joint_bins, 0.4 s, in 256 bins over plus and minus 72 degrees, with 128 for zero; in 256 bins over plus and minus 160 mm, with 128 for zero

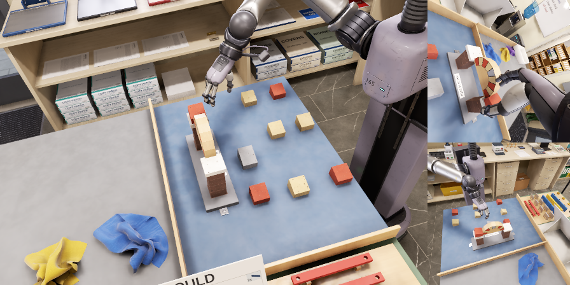R joints 146 44 39 98 -75 -50 27, 559 -180 247, 2 -10 -99, 97 24 0, 60, tips 12 3 105, 20 75 105, 5 75 105, -8 34 55. Torso joints 750. Base. Camera 898 499 868, -27 -63 -73, -86 49 -10

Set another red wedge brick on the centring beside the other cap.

118 139 143 141 143 131 81 190 128 128 128 128 128 128 128 128 128 128 128 128 127 128 128 128
